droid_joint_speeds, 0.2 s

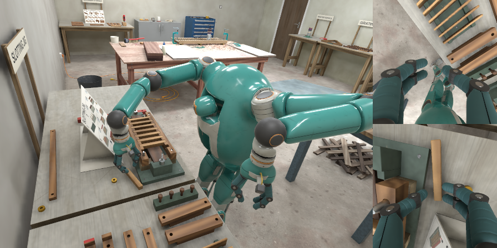R joints 95 14 -85 48 102 -83 36, 514 38 61, -15 3 -99, 96 25 -14, 25, tips 0 -22 145, 12 21 147, -12 21 146. L joints 77 126 -73 126 -70 79 -23, 259 469 213, 0 0 -100, 76 -65 0, 25, tips 0 22 146, 12 -21 147, -12 -21 146. Torso joints 483. Base. Camera 653 785 721, -40 -76 -51, -90 42 8

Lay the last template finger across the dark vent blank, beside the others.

[-0.06, -0.02, 0.00, -0.04, -0.02, 0.04, -0.04, 0.80, 0.000, 0.000, 0.000, 0.000, 0.000, 0.000, 0.000, 0.000, 0.000, 0.00, 0.00, 0.00, 0.00, 0.00, 0.00, 0.00, 0.80, 0.000, 0.000, 0.000, 0.000, 0.000, 0.000, 0.000, 0.000, 0.000, 0.000, 0.000, 0.000, 0.00]
